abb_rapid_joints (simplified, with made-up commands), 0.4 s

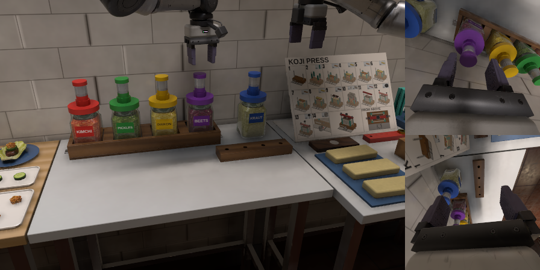R joints -27 -1 -38 137 -19 -115 -54, 160 -61 350, -1 1 -100, -98 17 1, 94. L joints 24 46 -65 119 41 -86 59, 326 202 291, 0 0 -100, 9 100 0, 55. Torso joints 699. Base. Camera -560 677 515, 79 -43 -44, -47 -88 0
T_ROB_R: MoveAbsJ [-27.5,-1.2,-38.2,137.5,-18.7,-114.7,-53.5], v10, fine, tool0;
T_ROB_R: g_MoveTo 94.0;
T_ROB_L: MoveAbsJ [24.2,46.1,-64.9,119.1,40.7,-86.4,59.0], v10, fine, tool0;
T_ROB_L: g_MoveTo 54.6;
Set_torso [699.2];
Set_base [0.0,0.0,0.0];

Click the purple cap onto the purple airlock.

T_ROB_R: MoveAbsJ [-27.4,-1.2,-38.2,137.4,-18.8,-114.7,-53.5], v10, fine, tool0;
T_ROB_L: MoveAbsJ [18.6,51.9,-65.7,128.4,37.0,-86.2,63.4], v200, fine, tool0;
Set_base [0.0,-0.1,0.0];
